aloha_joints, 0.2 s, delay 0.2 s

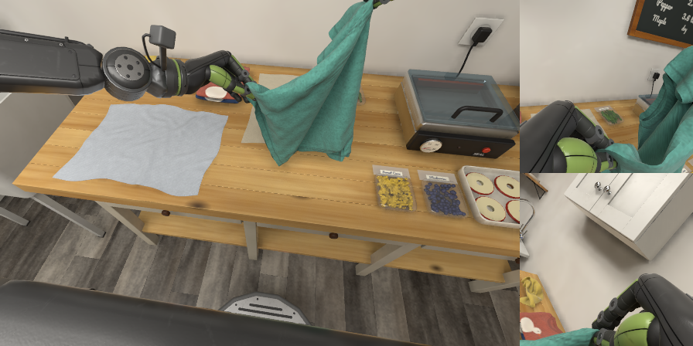R joints 87 52 -56 109 84 -49 13, 535 -99 1275, 40 42 -82, 56 60 58, 0, tips 15 41 125, 22 52 126, 8 52 126, -12 47 121, -28 49 109. L joints 120 54 -134 116 147 3 10, 502 81 1108, -2 -80 -59, -98 14 -16, 0, tips 13 -45 125, 22 -50 126, 4 -50 127, -13 -47 122, -27 -49 109. Torso joints 469. Base. Head 8 56. Camera 106 10 1426, 55 8 -83, 14 -99 0
[2.097, 0.937, -2.335, 2.027, 2.566, 0.051, 0.179, 0.00, 0.013, -0.045, 0.125, 0.022, -0.050, 0.126, 0.004, -0.050, 0.127, -0.013, -0.047, 0.122, -0.027, -0.049, 0.109, 1.513, 0.904, -0.974, 1.898, 1.463, -0.858, 0.227, 0.00, 0.015, 0.041, 0.125, 0.022, 0.052, 0.126, 0.008, 0.052, 0.126, -0.012, 0.047, 0.121, -0.028, 0.049, 0.109, 0.469, 0.000, 0.000, 0.000, 0.141, 0.977]

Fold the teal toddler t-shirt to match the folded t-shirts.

[2.143, 0.932, -2.357, 2.016, 2.557, 0.025, 0.180, 0.00, 0.021, -0.091, 0.097, 0.018, -0.025, 0.111, 0.005, -0.034, 0.117, -0.012, -0.048, 0.122, -0.027, -0.049, 0.109, 1.517, 0.917, -0.981, 1.923, 1.420, -0.871, 0.281, 0.00, 0.022, 0.086, 0.098, 0.018, 0.026, 0.113, 0.005, 0.038, 0.119, -0.012, 0.048, 0.122, -0.028, 0.049, 0.109, 0.469, 0.000, 0.000, 0.000, 0.139, 0.976]
